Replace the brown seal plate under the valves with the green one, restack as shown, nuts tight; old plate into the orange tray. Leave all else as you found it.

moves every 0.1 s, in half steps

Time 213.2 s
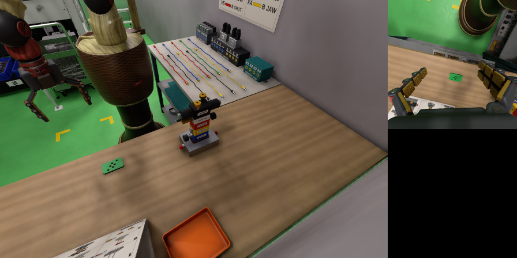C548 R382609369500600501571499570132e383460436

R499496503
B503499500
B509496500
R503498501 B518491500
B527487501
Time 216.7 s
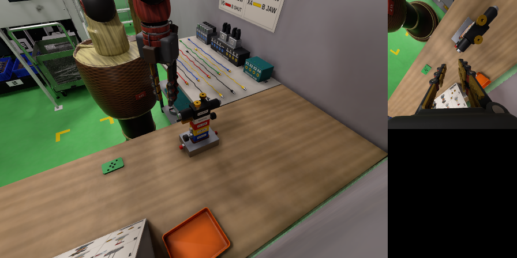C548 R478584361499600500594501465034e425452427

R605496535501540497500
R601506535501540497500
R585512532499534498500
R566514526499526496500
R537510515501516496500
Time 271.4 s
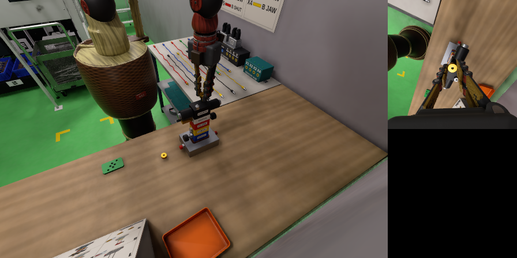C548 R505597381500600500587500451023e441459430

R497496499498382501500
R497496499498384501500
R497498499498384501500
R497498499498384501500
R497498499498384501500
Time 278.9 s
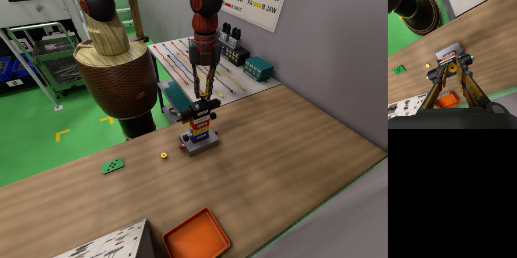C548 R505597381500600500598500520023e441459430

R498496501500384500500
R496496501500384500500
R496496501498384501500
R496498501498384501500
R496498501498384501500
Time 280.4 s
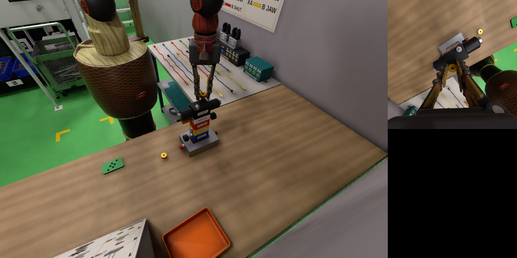C548 R505596381500600501400500491023e441459430

R496498499497388499510
R496498499497410499508
R496498499498436501500
R495498498498466501500
hold
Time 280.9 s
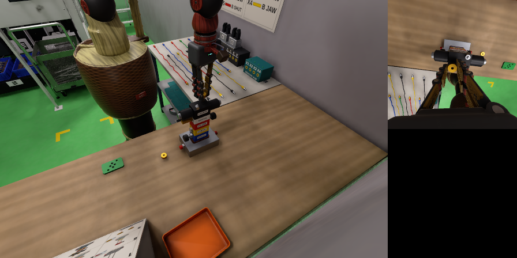C548 R505597381500600500423500437027e441459430

hold
R498496501
hold
hold
hold
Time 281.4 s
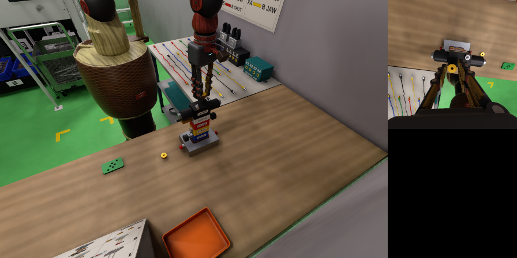C548 R505597381500600500422500437031e441459430

hold
R496496499500546500500
R496496501501592497500
R498496501501618497500
R498496501502618499500
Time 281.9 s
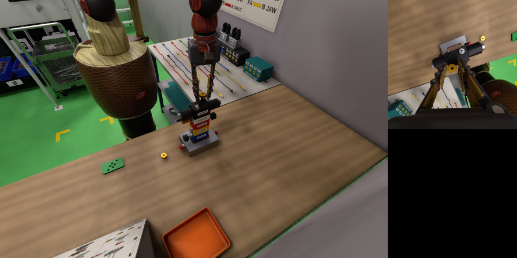C548 R505596381501600500400501492031e441459431

R497496499500620500500
R497498499500620500500
R496498501500620500500
R496496501502620499500
R496496501501620497500
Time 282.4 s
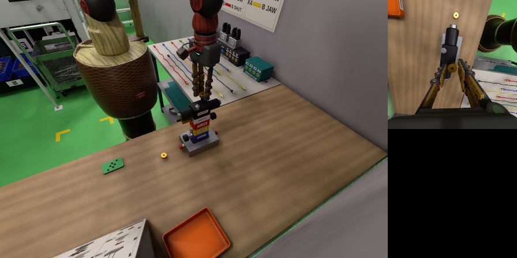C548 R505596381500600500443500582031e441459430

R496496499501620497500
R496498499500620500500
R497496499500620500500
R498498501502620499500
R498496501502620499500
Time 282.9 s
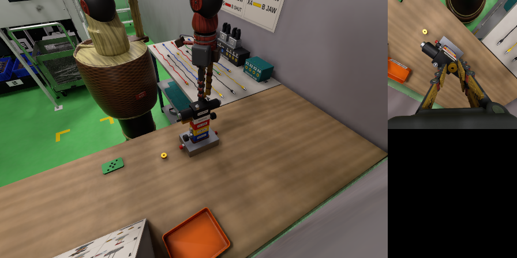C548 R505597381500600500542500591031e441459431

R496496499502620499500
R497496499499618498500
R496498501499618498500
R496496501502620499500
R496496501502620499500
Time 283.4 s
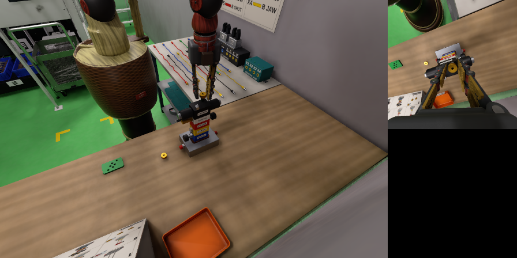C548 R505596381500600500600500510031e441459431

R497496499502620499500
R498498501499620498500
R498496501499620498500
R496496501502620499500
R496496499502620499500
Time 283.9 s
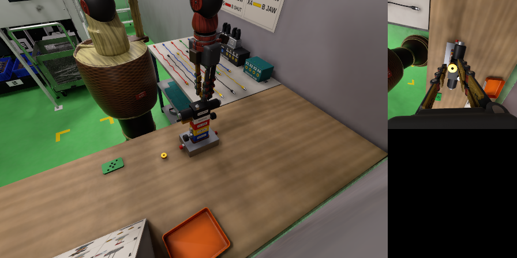C548 R505596381500600500559500419031e441459431

R497498499502620499500
R498498501499620498483
R496496501499620498500
R496496501500612500500
R496496499502574499500
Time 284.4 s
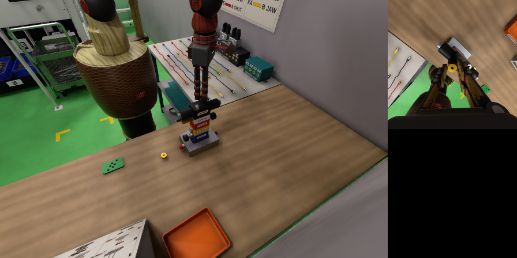C548 R505597381500600500463500407025e441459431

hold
hold
hold
hold
hold
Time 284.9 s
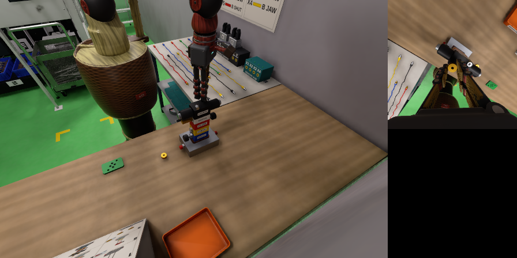C548 R505597381500600501458501409023e441459430

R497496499498456501500
R497496499498414501500
R497496499498388501500
R497496499497388499500
R497496499497386499500
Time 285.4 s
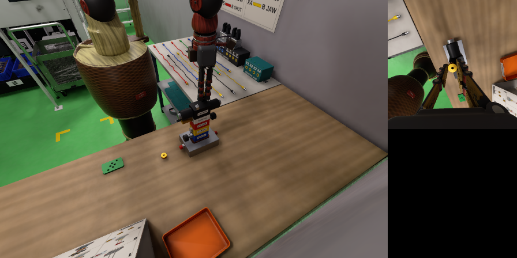C548 R505597381500600500532500405023e441459430

R497496499497388499500
R497496499498388501500
R498496501498388501500
R498496501497388499500
R498496501499388498500
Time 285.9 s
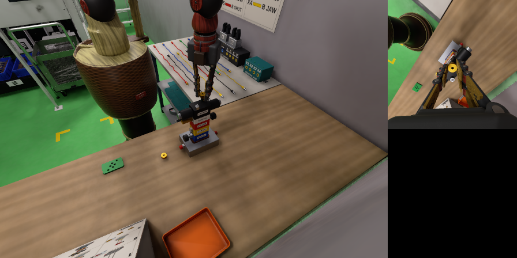C548 R505597381500600500596500474023e441459431

R498496501500388500500
R498496501500388500500
R496496501500390500500
R496496501500390500500
R496496501498388501500
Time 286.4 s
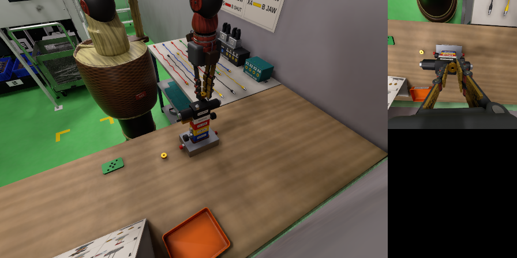C548 R505596381500600500577500564023e441459431

R496496501498388501500
R496496501498388501500
R496496501499388503500
R496494501498388501500
R494494500498388501500
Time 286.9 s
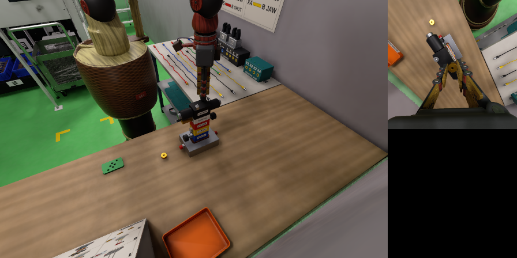C548 R505596381501600500490500600023e441459431

R494494500498388501500
R494494500498388501500
R494494500498388501500
R496492499498388501500
R496492499498388501500
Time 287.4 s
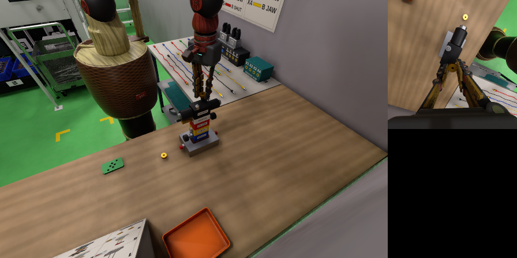C548 R505596381500600501412500548023e441459431

R496492499497388499500
R495492498497388499500
R496492499497396499500
R496496499498432501500
hold
